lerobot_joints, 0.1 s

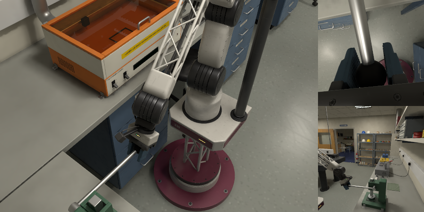R joints -10 -18 31 115 -8 28 16, 633 90 1051, 43 0 -90, 0 -100 -1, 36. Camera 1088 545 1984, -53 -42 -73, -62 78 0
{"j1.pos": -9.5, "j2.pos": -18.3, "j3.pos": 30.9, "j4.pos": 114.9, "j5.pos": -8.4, "j6.pos": 27.5, "j7.pos": 16.3, "grip.pos": 38}

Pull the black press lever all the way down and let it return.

{"j1.pos": -9.5, "j2.pos": -17.8, "j3.pos": 31.6, "j4.pos": 115.0, "j5.pos": -8.9, "j6.pos": 26.4, "j7.pos": 16.8, "grip.pos": 0}
